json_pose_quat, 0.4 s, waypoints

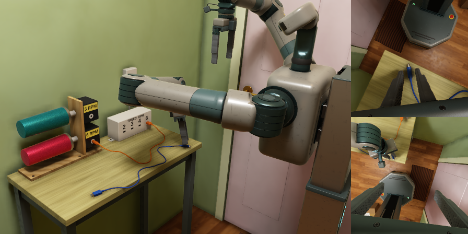R 417 -149 402, 0 0 -100, 0 -100 0, 128. L 498 -18 38, -19 -10 -98, -47 88 0, 29. Base. Camera -209 1155 712, 50 -77 -38, -83 -56 4
{"right": {"position": [0.417, -0.149, 0.402], "rotation": [0.001, -1.000, 0.000, 0.001], "gripper": 0.128}, "left": {"position": [0.498, -0.018, 0.038], "rotation": [0.103, 0.242, -0.964, 0.024], "gripper": 0.029}, "base": [0.000, 0.000, 0.000]}

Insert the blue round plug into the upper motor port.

{"right": {"position": [0.417, -0.149, 0.401], "rotation": [0.001, -1.000, 0.000, 0.002]}, "left": {"position": [0.498, -0.018, 0.015], "rotation": [0.101, 0.243, -0.964, 0.025]}}
